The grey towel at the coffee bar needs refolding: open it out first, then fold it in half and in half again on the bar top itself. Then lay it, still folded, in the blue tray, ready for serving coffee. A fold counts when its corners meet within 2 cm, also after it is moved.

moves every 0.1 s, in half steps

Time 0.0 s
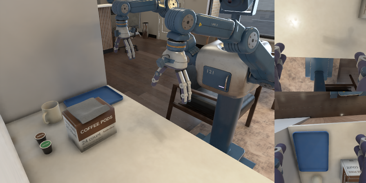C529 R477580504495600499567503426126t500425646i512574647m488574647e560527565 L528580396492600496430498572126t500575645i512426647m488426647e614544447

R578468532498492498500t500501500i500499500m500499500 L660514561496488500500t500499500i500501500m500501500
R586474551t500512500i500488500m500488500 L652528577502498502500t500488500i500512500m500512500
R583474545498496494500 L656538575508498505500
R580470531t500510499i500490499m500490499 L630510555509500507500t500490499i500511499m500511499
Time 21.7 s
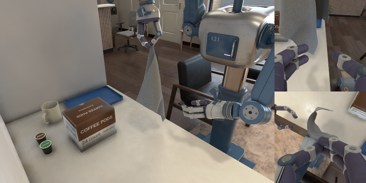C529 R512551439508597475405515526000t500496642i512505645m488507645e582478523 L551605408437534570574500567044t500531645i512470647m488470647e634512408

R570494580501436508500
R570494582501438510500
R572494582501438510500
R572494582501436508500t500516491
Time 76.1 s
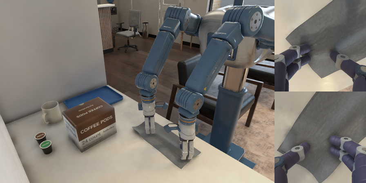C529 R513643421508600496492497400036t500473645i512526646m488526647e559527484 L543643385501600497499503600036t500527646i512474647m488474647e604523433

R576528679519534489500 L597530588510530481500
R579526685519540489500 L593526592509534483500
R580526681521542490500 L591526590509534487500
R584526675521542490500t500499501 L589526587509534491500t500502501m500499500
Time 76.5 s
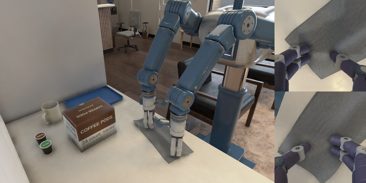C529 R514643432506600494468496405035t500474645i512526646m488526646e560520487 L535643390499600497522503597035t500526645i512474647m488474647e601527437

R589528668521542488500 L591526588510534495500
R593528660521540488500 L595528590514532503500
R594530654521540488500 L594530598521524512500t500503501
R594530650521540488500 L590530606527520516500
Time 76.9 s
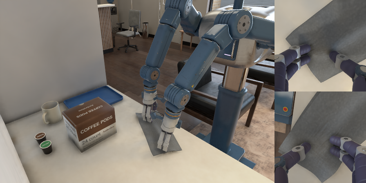C529 R514643443502600495448497415035t500474645i512526646m488526646e561514490 L525643398483599503543505590035t500526645i512474647m488474646e599526440

R595530646519540486500 L587530609529526516500t500503501
R597532644519540486500t500497500 L585528613531528513500
R597532640519538486500t500497500 L587528617532524505500
R598534632519534484500 L591528616530522500500t500503501
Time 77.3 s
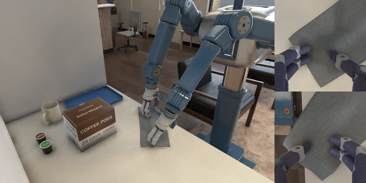C529 R515643453498600498431497428036t500473645i512526646m488526646e561511492 L516643406467593515562509578036t500526645i512474647m488474647e599528439

R596534622517530483500 L600528608528518496500
R595532610t500500501 L611528597527510490500
R596532600t500501500 Lt500504501
hold
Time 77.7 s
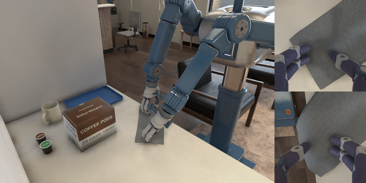C529 R515643457497600500425498434037t500472646i512526646m488526646e561510493 L512643410463591521568511572036t500527645i512474647m488474647e598530439

hold
hold
hold
R593534590514512481500
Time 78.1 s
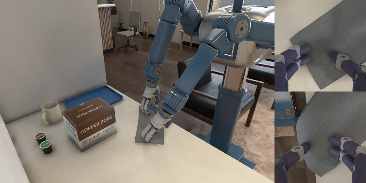C529 R515643457497600500425498434036t500472645i512526646m488526646e561510492 L512643410463591521568511572036t500527645i512474647m488474647e598530439

R591536590
hold
R593534592
Ri500501501
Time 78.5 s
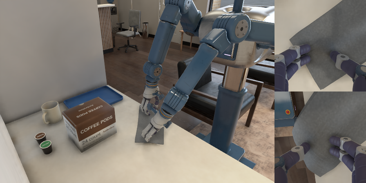C529 R515643457497600500424498435035t500472645i512525646m488525646e561510492 L512643410463591521568511572036t500527645i512474647m488474647e598530439

Rt500501500i500502501
Rm500501500
hold
hold
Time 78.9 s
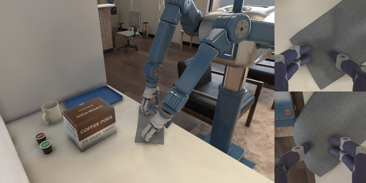C529 R515643457497600500424498435035t500473645i512525646m488526646e561510492 L512643410463591521568511572036t500527645i512474647m488474647e598530439

Ri500503501 Lt500504501
hold
R593526594t500495500i500508501m500504500
R591508596i500509501
R588486605510510477500t500490500i500513500m500509500
R582470623503512468500t500493500i500507500
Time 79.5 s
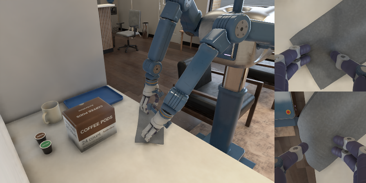C529 R514639458498600499424498435047t500468645i512534647m488530646e562506495 L512643410463591521568511572037t500527645i512474647m488474647e598530439

R579470637491520459500i500503500
R576484647484528453500
R574500648480530450500i500499500
R571504642478532450500
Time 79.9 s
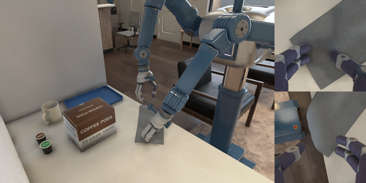C529 R511629469516596478415502447056t500463645i512537647m488535646e542498524 L512643410463591521568511572037t500527645i512474647m488474647e598530439

R565500638480524452500
R557496645477512456500 Lt500503501
R550498655480516454500
R546512656487514459500
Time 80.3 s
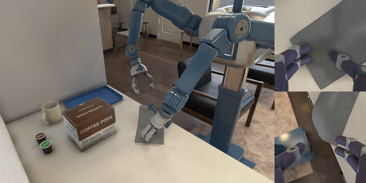C529 R508625482533580450407516466056t500463645i512536647m488535646e527514569 L512643410463591521568511572037t500528645i512474647m488474647e598530439

R544522648489510465500
R551526635491514463500 Lt500503501
R556526621491518463500
R557530609489520465500
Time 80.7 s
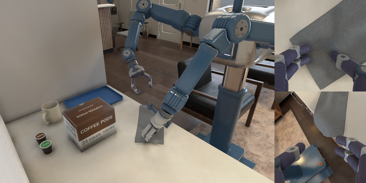C529 R508628488540562432410540484056t500463645i512536647m488535646e526531587 L512643410463591521568511572037t500527645i512474647m488474647e598530439

R554532599491526463500
R553534589495532457500
R548536580498538454500
R546540574498542448500
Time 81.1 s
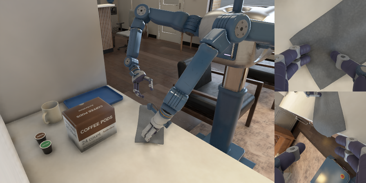C529 R510634488536546419425566504056t500463645i512536647m488535646e523537585 L512643410463591521568511572037t500527645i512474647m488474647e598530439

R539532563494546445500
R528530552495550443500
R520532546496552446500 Lt500502501
R521534538498548446500
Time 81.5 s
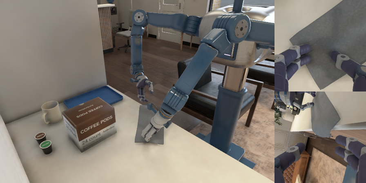C529 R513640487527532409453587517056t500463645i512536647m488535646e519542576 L512643410463591521568511572037t500527645i512474647m488474647e598530439

R522538530498544450500
R522540522500540454500
R527538514499534458500
R525532514500526470500
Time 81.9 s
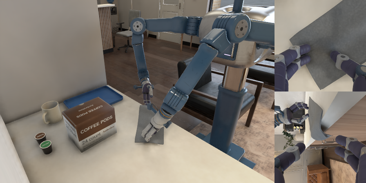C529 R515646486512523403487597522056t500463645i512536647m488535646e515551563 L512643410463591521568511572037t500527646i512474647m488474647e598530439

R521526514502516480500
R517516515503506492500
hold
hold
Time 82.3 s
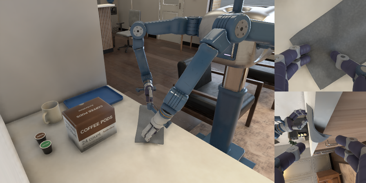C529 R516648485506521402499598521056t500463645i512536647m488535646e515554559 L512643410463591521568511572037t500527646i512474647m488474647e598530439

hold
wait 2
R511508517
hold
hold
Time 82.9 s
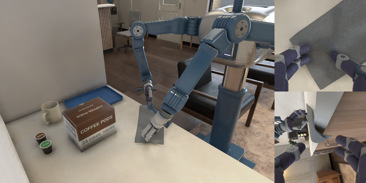C529 R516648485506521403499598521056t500463645i512536647m488535646e515554559 L512643410463591521568511572037t500527646i512474647m488474647e598530439

hold
R513510513504506504500t500502500i500498499m500499500
R512514505504516504500t500506499i500495499m500496500
R510516495504528504500t500503500i500498500m500498500 Lt500502501
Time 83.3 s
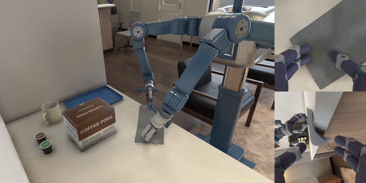C529 R516648483498522402501598522050t500466645i512534646m488533646e515555556 L512643410463591521568511572037t500527646i512474647m488474647e598530439

R509518489504534504500t500500501m500500501
R507520483504538504500t500498500m500501500
R508520479504538504500t500499500
R508518477502534502500 Lt500502501
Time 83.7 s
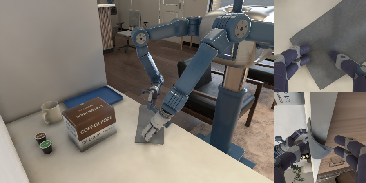C529 R515650477470522407507597521052t500465645i512534647m488534646e516559539 L512643410463591521568511572037t500527646i512474647m488474647e598530439

R506512474498530502500
R502504476496524502500
R502500478496518502500
R503500490496510502500
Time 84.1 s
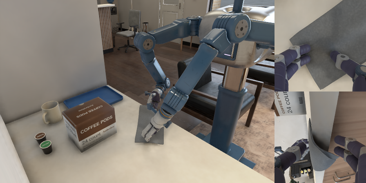C529 R514650471455521413510598519052t500465645i512534647m488534646e522562520 L512642410463591521568511572037t500527646i512474647m488474647e598530439

hold
R505498508
hold
hold
R507496507t500505500i500496500m500496500
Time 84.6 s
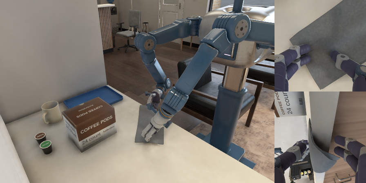C529 R513650471455522413510598519052t500465645i512534647m488534646e523562518 L512642410463591521568511572037t500527646i512474647m488474647e598530439

R507494507i500495500 Lt500501500
R507492509m500495500
R507490509t500504499i500497499
R509490509t500512497i500491498m500491498
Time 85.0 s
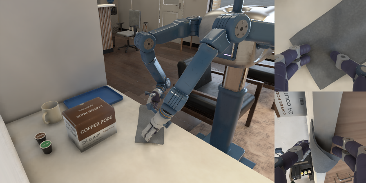C529 R513649471455521413510598519042t500470645i512529646m488529646e522561518 L512643410463591521568511572037t500527645i512474647m488474647e598530439

R511492509496496502500t500504500i500495500m500495500
R513494511t500502501i500501500m500496500 Lm500501500
R513494511498494502500t500501500i500496499
R517502511500484500500t500510497i500488497m500493498
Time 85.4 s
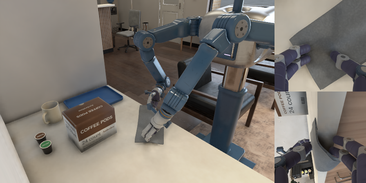C529 R513648471456522413510598519035t500476645i512531647m488524646e522559520 L512643410463591521568511572037t500527645i512474647m488474647e598530439

R521510514502472500500t500512496i500486497m500492498
R521510516504468502500t500512496i500486497m500491497 Lt500501501
R523510518504466502500t500507499i500492499m500494499
R525514518506464502500t500508498i500491498m500492498
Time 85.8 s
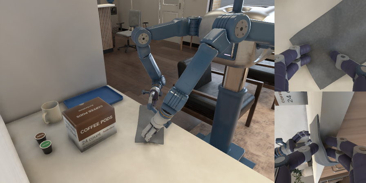C529 R515647471472521406506598520009t500489641i512516644m488515643e517557531 L512643410463591521568511572036t500527645i512474647m488474647e598530439

R526514520506464502500t500508498i500492499m500492499
R528514520506462502500t500508497i500492498m500492498
R530514521506464502500t500508497i500493498m500492498
R528514520504474504500t500508497i500493498m500492498
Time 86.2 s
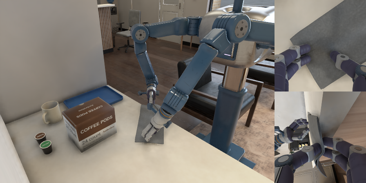C529 R516648472494522403502598521000t500495640i512510643m488509643e515554540 L512643410463591521568511572036t500527646i512474647m488474647e598530439

R528516520504484504500t500509497i500492498m500491498
Rt500510496i500491497m500490497
Rt500512494i500489496m500489495
Rt500513494i500488496m500488495 Lm500499500
hold
Rt500514493i500488495m500487494
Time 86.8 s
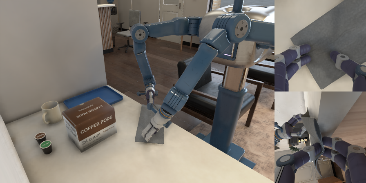C529 R516649472499521402501598521000t500495642i512509645m488509645e515554541 L512643410463591521568511572036t500527646i512474647m488474647e598530439

hold
R527508516506496504500i500487494m500486494 L630526579
R529498514516494503500 L632516577
R531486511528494504500 L632504575523500484500
R537468509542492507500 L637486569523502484500
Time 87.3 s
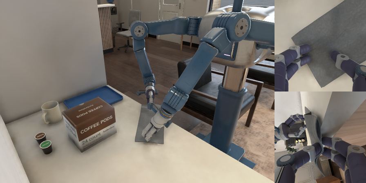C529 R516647470500529404501596529000t500495642i512509645m488508645e515548543 L512641409464591522569510572037t500528646i512474647m488474647e599528439

R546456508549488510500 L647478564524504482500t500500499
R550448502553484512500t500512494i500489495m500488495 L661472549522508482500t500499499
R564454497555474516500t500511495i500490496m500489496 L674480536522514480500
R563460495557476515500t500512494i500489496m500488495 L685484523522520476500
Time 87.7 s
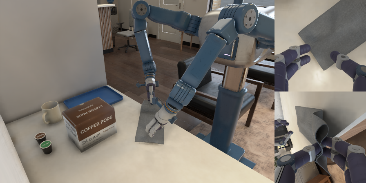C529 R517637465502559419503581559000t500495642i512509645m488508645e520523546 L518631404465590525573510567037t500527645i512474647m488474647e603522436

R555466494557482511500t500511495i500490496m500489495 L689486519524520474500t500506500i500494500m500494500
R561476495552482506500t500506498i500493498m500493497 L684490529524516476500t500512500i500488500m500488500
R564486497546486502500t500505498i500494498m500494498 L677494544522512478500
R572498500541490495500 L666498560522508478500
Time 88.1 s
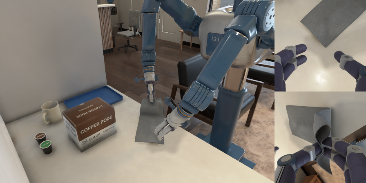C529 R516627454506583444505556583000t500495643i512510646m488509646e542499523 L527623392468588534581508558055t500537645i512465647m488465647e611518426

R580502502535492487500t500508497i500492497m500491497 L657502571524504480500
R590508507538494477500t500505499i500494498m500494498 L652504575526502482500
R595512520549496470500t500507497i500492497m500492497 L648504578530500482500
R594510534563498469500t500505498i500493497m500493497 L646500580531498484500
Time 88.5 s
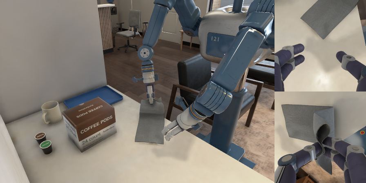C529 R515622444510594467506532594000t500496643i512510646m488509646e559498505 L534618385466586539583508555060t500539645i512462647m488462647e617516419

R582508549564500473500t500506498m500492497 L642500586531496484500
R577506564556504476500 L633500595529496484500
R577508588546506478500 L620506606528498482500
L609512615
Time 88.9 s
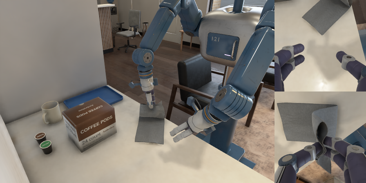C529 R514621433516598493506506600000t500496643i512510646m488509647e562506494 L539614380462582543583509555060t500539645i512462647m488462647e623515415

Ri500492497
hold
hold
Rt500506497
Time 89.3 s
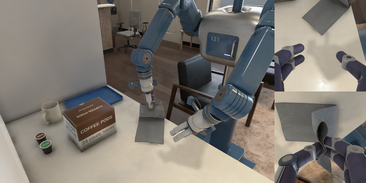C529 R514621433517598494506505600000t500496643i512510646m488509647e562507494 L539614380462582543583509555060t500539645i512462647m488462647e623515414

hold
R583512619
hold
hold
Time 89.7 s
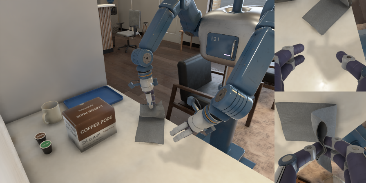C529 R514620433517598494506505600000t500496643i512510646m488509647e562507494 L539614380462582543583509555060t500539645i512462647m488462647e623515414

R583514619
hold
hold
hold
R578522609521506488500
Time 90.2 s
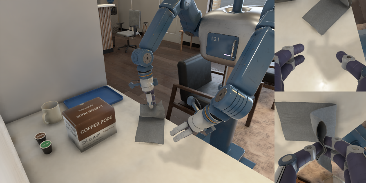C529 R514621433517598494506505600000t500496643i512510646m488509647e562507494 L539614380462582543583509555060t500539645i512462647m488462647e623515414

R574530598523508488500
R567544584527510490500
R560552573529510492500
R560558573526510496500
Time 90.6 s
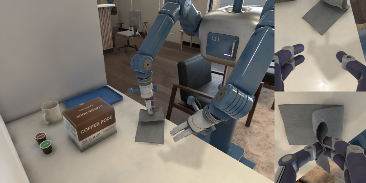C529 R513626426516599497508502600000t500496643i512510646m488509647e560515490 L539614380462582543583509555060t500539645i512462647m488462647e623515414

R560556583522510500500
R561554593516510501500t500508496i500490496m500490496
R560550603512508501500t500510495i500488495m500488495
R562554607508506501500t500506498i500492497m500491497
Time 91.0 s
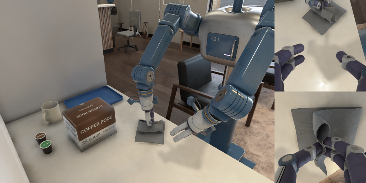C529 R511634416510599494511505599000t500496643i512510646m488509647e559525485 L539614380462582543583509555060t500539645i512462647m488462647e623515414

R559556609506506500500t500506497
R559554613508506499500
R561550619510506497500t500507497m500491496
R562540629514506497500
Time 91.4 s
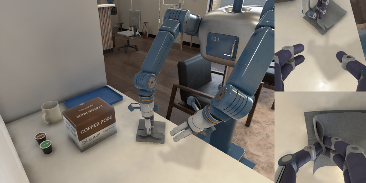C529 R510640410506599484511515598000t500495644i512510647m488508647e558529484 L539614380462582543583509555060t500539645i512462647m488462647e623515414

hold
hold
hold
R563526644
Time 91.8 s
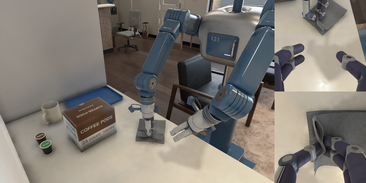C529 R511640409505598483511517598000t500495644i512510647m488509647e559529484 L539614380462582543583509555060t500539645i512462647m488462647e623515414

hold
R563526644
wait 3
Rm500492496
Rt500501499i500496498m500496498
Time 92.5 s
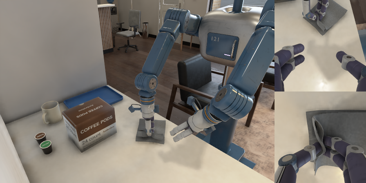C529 R511640409505598483511517598000t500495644i512510647m488509647e559529484 L539614380462582543583509555060t500539645i512462647m488462647e623515414

Rt500491501i500504499m500505499
Rt500485502i500509500m500511500
Rt500485502i500510501m500512501
Rt500491501m500508501
